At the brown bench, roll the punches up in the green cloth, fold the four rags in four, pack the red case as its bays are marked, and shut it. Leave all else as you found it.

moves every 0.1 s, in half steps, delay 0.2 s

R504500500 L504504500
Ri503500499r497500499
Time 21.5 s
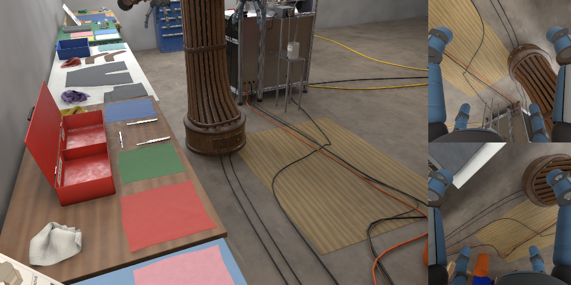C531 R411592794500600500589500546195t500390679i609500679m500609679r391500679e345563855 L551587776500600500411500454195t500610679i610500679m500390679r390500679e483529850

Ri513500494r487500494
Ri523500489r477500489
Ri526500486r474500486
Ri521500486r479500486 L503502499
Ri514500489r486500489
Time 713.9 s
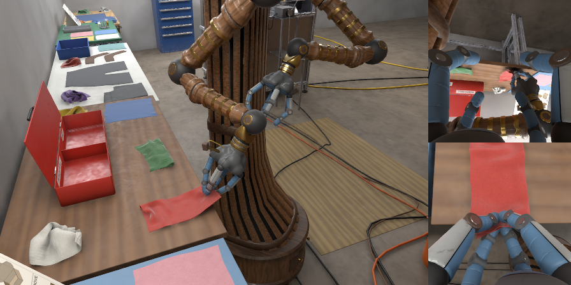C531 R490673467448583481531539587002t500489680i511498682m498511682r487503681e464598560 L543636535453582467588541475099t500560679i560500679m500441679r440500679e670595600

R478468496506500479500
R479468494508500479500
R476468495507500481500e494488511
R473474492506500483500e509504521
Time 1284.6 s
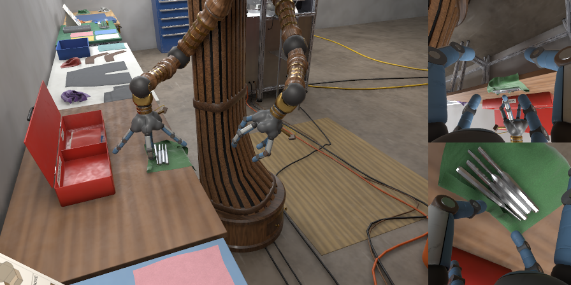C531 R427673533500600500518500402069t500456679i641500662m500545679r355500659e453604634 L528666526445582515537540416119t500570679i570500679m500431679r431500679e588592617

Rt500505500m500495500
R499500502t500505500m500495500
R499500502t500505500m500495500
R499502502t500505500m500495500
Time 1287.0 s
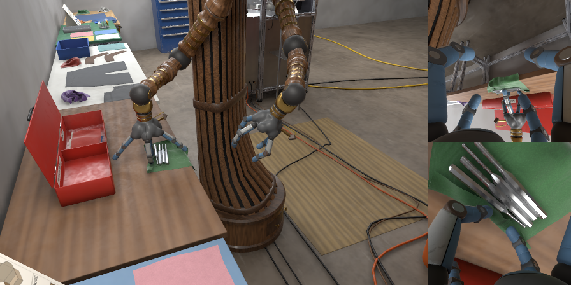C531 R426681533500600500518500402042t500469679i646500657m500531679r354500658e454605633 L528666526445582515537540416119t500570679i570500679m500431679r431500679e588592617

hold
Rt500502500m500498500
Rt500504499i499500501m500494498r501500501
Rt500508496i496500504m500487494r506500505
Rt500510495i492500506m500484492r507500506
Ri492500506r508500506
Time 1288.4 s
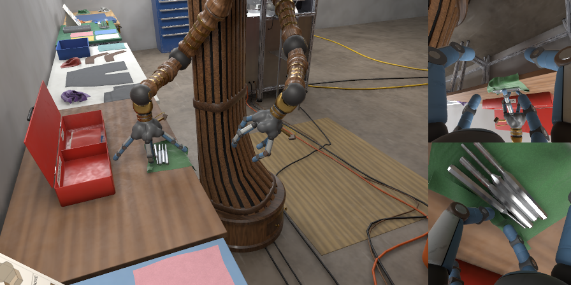C531 R427681533500600500518500402030t500474678i645500658m500524678r354500658e454605633 L528666526445582515537540416119t500570679i570500679m500431679r431500679e588592617

Rt500507497i493500506m500490495r502500502
Rt500500501i501500499m500502502r496500496
Rt500498501m500504502
Rt500501500i501500499m500499500r498500498
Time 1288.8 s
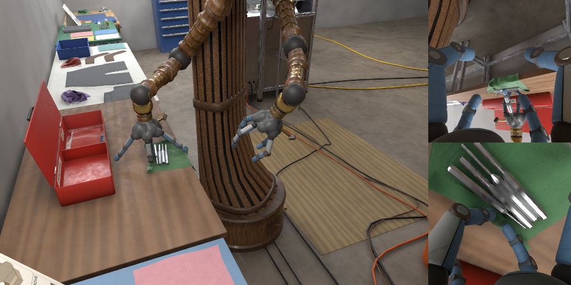C531 R427681533500600500518500402020t500479677i643500660m500519675r358500661e454605633 L528666526445582515537540416119t500570679i570500679m500431679r431500679e588592617

Rt500499501i502500498m500501501r498500498
Rt500503499i498500502m500495498r502500502
Rt500507496i492500506m500490495r508500506
Rt500499500i501500499m500502501r499500499
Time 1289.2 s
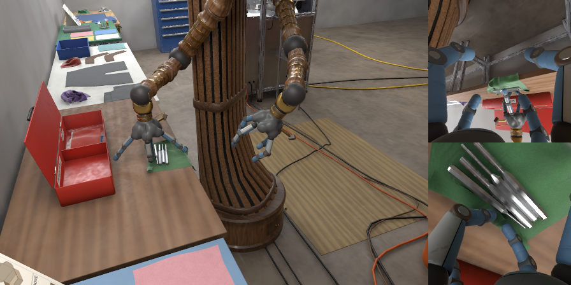C531 R427681533500600500518500402021t500479677i644500659m500519676r356500659e454605633 L528666526445582515537540416119t500570679i570500679m500431679r431500679e588592617

Rt500501500i500500499m500500501r499500500
Rt500495503i506500495m500508504r494500495
Rt500501500i501500499m500498499r499500500
Rt500498502i503500498m500502502r498500498
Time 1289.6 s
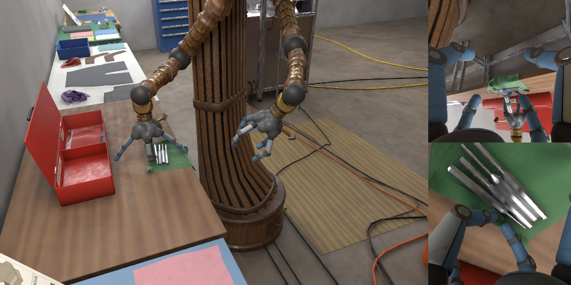C531 R427681533500600500518500402017t500480677i642500660m500517676r357500660e454605633 L528666526445582515537540416119t500570679i570500679m500431679r431500679e588592617

Rt500501500i501500500m500499500r499500500
Rt500505498i495500504m500493497r505500504
Rt500500501i500500499m500501500r500500499
Rt500502499i498500502m500497499r501500501
Rt500498502i504500497m500504503r494500495
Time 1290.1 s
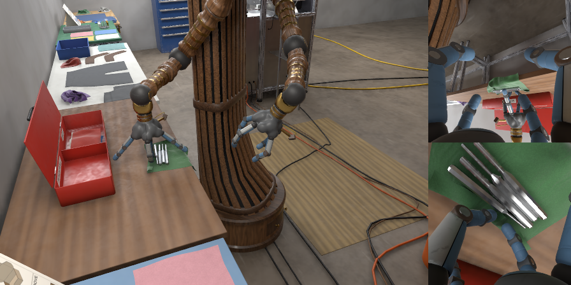C531 R427681533500600500518500402017t500481677i644500659m500517677r355500659e454605633 L528666526445582515537540416119t500570679i570500679m500431679r431500679e588592617

Rt500501500m500501501
Rt500505498i498500501m500494497r499500499
Rt500501500i500500499m500501500r499500499
Rt500502499i499500501m500496498r501500500
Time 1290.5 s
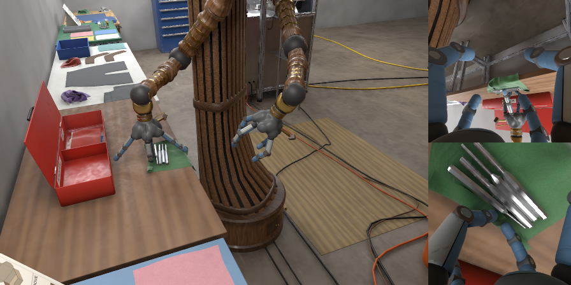C531 R427681533500600500518500402017t500481678i646500658m500517678r356500659e454605633 L528666526445582515537540416119t500570679i570500679m500431679r431500679e588592617

Rt500503498i493500505m500494497r505500504
Rt500499501i501500499m500503502r498500498
Rt500500501i501500499m500501500r499500499
Rt500504498i497500502m500495497r505500504
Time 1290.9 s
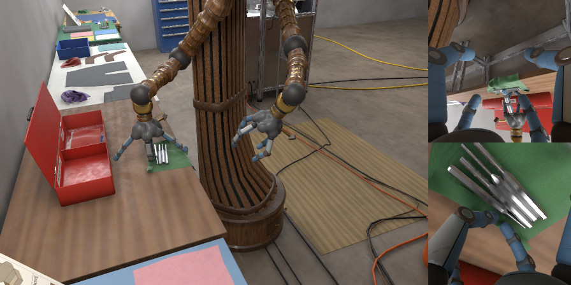C531 R427681533500600500518500402008t500485676i643500660m500513675r357500660e454605633 L528666526445582515537540416119t500570679i570500679m500431679r431500679e588592617

Rt500499502i503500498m500503503r498500498
Rt500499501i503500498m500502502r497500498
Rt500503499i498500502m500497499r501500501
Rt500500501i501500499m500501501r498500499
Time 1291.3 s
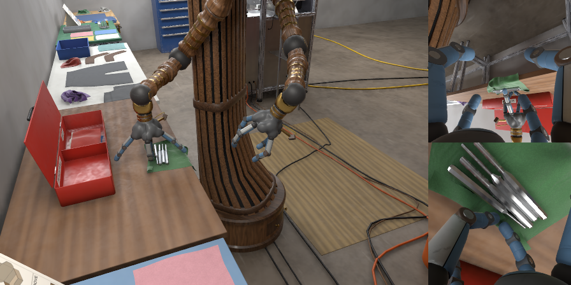C531 R427681533500600500518500402005t500487676i642500661m500512675r359500661e454605633 L528666526445582515537540416119t500570679i570500679m500431679r431500679e588592617

Rt500502499i499500500m500497499r502500501
Rt500497502i503500497m500504503r497500497
Rt500500501m500501502
Rt500500501m500501500r498500499
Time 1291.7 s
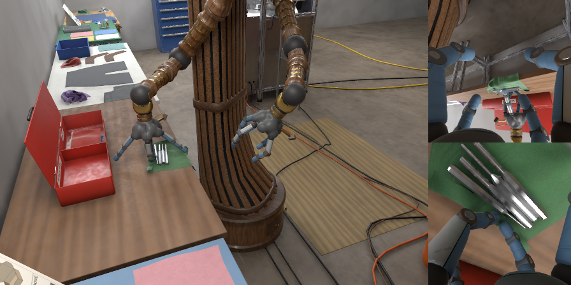C531 R427681533500600500518500402007t500486678i644500660m500513677r356500660e454605633 L528666526445582515537540416119t500570679i570500679m500431679r431500679e588592617

Rt500506497i496500503m500493496r504500503
Rt500501500i501500500m500499500r500500501
Rt500502499i498500502m500496499r502500502
Rt500499502i503500498m500503503r497500497
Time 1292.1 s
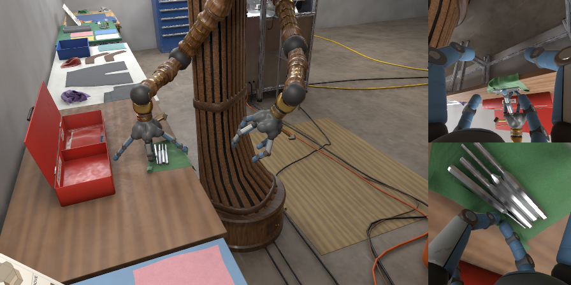C531 R427681533500600500518500402003t500489677i643500659m500511676r357500660e454605633 L528666526445582515537540416119t500570679i570500679m500431679r431500679e588592617

Rt500500501i501500499m500501500r499500499
Rt500505498i497500502m500494497r503500502
Rt500510494i493500506m500486492r507500506
Rt500510494i492500506m500485492r508500506
Ri492500506m500488493r508500506
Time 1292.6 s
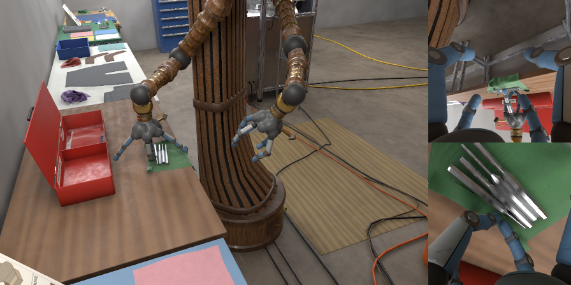C531 R427681533500600500518500402000t500491677i643500660m500509676r357500660e454605633 L528666526445582515537540416119t500570679i570500679m500431679r431500679e588592617

Ri492500506r508500506
Ri492500505r508500505
Ri492500505r508500505
Ri492500505r508500505
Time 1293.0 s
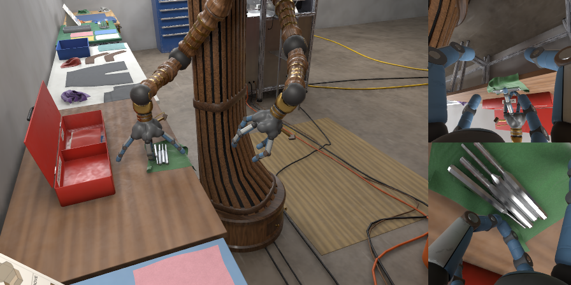C531 R427681533500600500518500402000t500492676i633500667m500507675r367500667e454605633 L528666526445582515537540416119t500570679i570500679m500431679r431500679e588592617

R501494503i492500505r508500505
R501490503i491500505r509500505
R501488503t500508495r508500504
R501488503i495500502
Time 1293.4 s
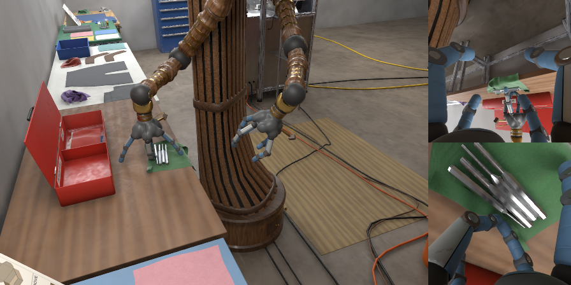C531 R427681533500600500518500402000t500492676i623500674m500507675r377500674e454605634 L528666526445582515537540416119t500570679i570500679m500431679r431500679e588592617

R501490503t500500503i526500482m500502504r473500482
R501490503
R501488503t500502501m500499502
R501488503t500504498m500496498r494500494
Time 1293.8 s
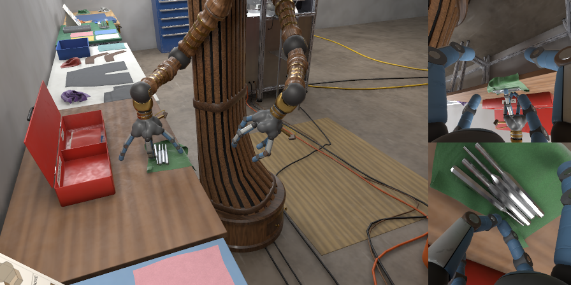C531 R427679533500600500518500402000t500491679i632500668m500508678r367500668e454605634 L528666526445582515537540416119t500570679i570500679m500431679r431500679e588592617

R501488503t500509495i497500503m500488493r501500501
Rt500506497i492500506m500493496r508500506
Rt500504498m500496498
Ri492500506r508500506
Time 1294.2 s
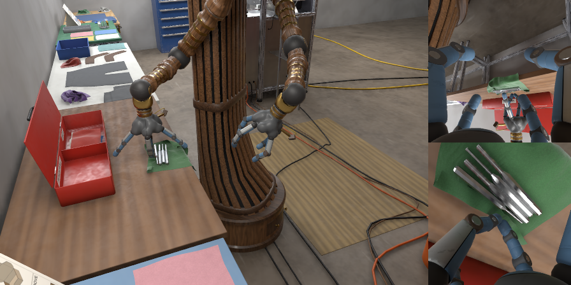C531 R427676533500600500518500402000t500493679i643500660m500508678r356500659e454604634 L528666526445582515537540416119t500570679i570500679m500431679r431500679e588592617

R499498502t500503498i495500504r508500505
R499496502i495500503r506500504
Ri497500502
Rr501500501
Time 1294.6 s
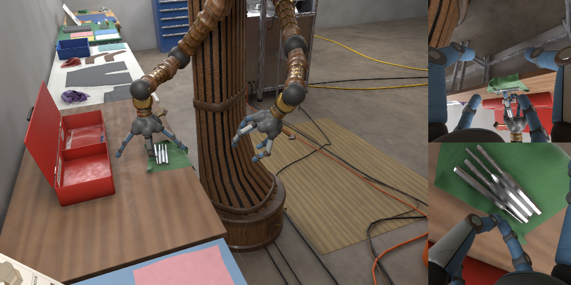C531 R427676533500600500517500402000t500492679i634500667m500508679r367500667e454604634 L528666526445582515537540416119t500570679i570500679m500431679r431500679e588592617

hold
Rt500503498m500496497
hold
Rt500502498m500497498r499500499
Rt500500499i505500497m500500499r494500496
Rt500496500i511500492m500504500r488500491
Rt500495500i513500490m500506501r488500491
Rm500504501r491500493
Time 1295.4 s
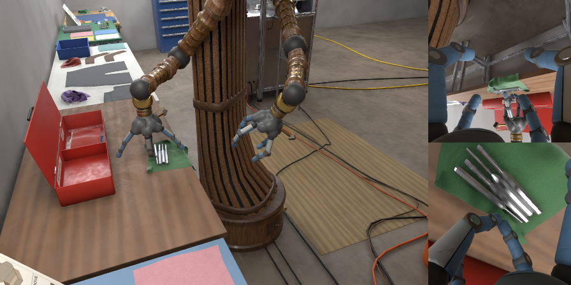C531 R427676533500600500518500402000t500491678i633500667m500508678r367500668e454604634 L528666526445582515537540416119t500570679i570500679m500431679r431500679e588592617

hold
Rt500497500m500503500
R499500502
Rt500496500m500505500
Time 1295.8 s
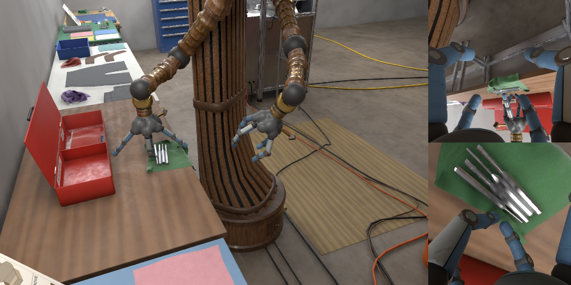C531 R427676533500600500518500402007t500487678i646500658m500513679r354500658e454604634 L528666526445582515537540416119t500570679i570500679m500431679r431500679e588592617

R499500502
hold
hold
Rt500497500m500503500
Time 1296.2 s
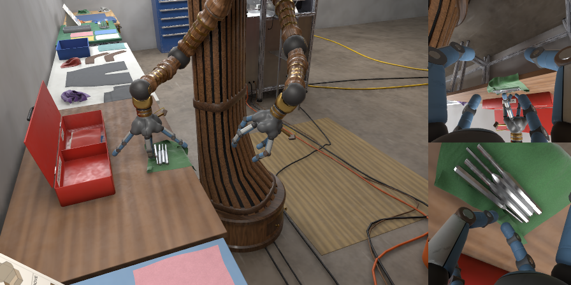C531 R427676533500600500517500402015t500483678i646500658m500517679r354500658e453604634 L528666526445582515537540416119t500570679i570500679m500431679r431500679e588592617

R499500502
hold
hold
Rt500497500m500503500
R502500501
